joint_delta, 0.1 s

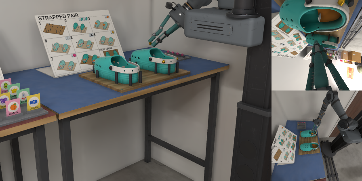R joints -17 74 54 117 -101 -58 138, 518 -59 152, 45 56 -69, -69 -27 -67, 17. Torso joints 865. Base. Camera -588 1031 449, 71 -63 -32, -66 -75 0

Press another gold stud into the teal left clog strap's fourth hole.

R506496511587514512556493
